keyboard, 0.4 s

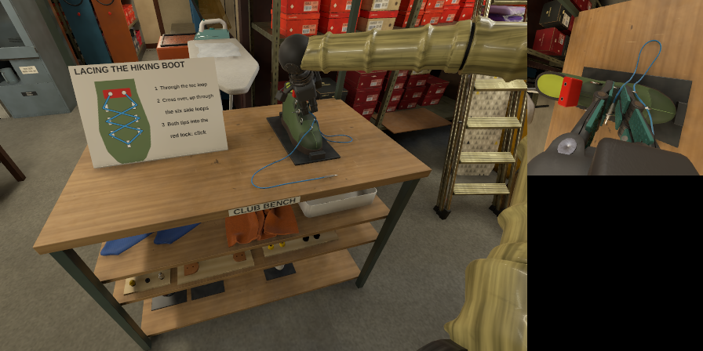R 146 332 761, 29 80 53, 17 50 -85, 15. Camera 471, 0 63 77, 100 0 0

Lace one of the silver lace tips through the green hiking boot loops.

> d1 r2 s1 x1
